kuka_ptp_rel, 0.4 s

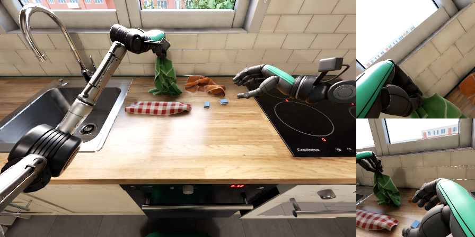R joints 30 84 -26 120 107 -18 25, 510 -198 323, 22 77 -60, 94 0 34, 47, tips 15 16 124, 21 78 125, 4 78 125, -13 78 122, -27 80 109. L joints 64 16 -33 82 28 -55 15, 718 59 349, 52 -19 -83, -78 29 -55, 0, tips 12 -37 125, 17 -50 125, 4 -49 126, -12 -47 122, -28 -48 109. Torso joints 263. Base. Head 0 39. Camera 131 0 559, 71 0 -71, 0 -100 0

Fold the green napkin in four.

R: PTP_REL {A1 -0.08, A2 -0.12, A3 -0.06, A4 -0.10, A5 0.02, A6 0.01, A7 -0.16}
R: GRIP(47.2)
L: PTP_REL {A1 -2.22, A2 4.26, A3 2.61, A4 11.49, A5 0.01, A6 -4.99, A7 2.81}
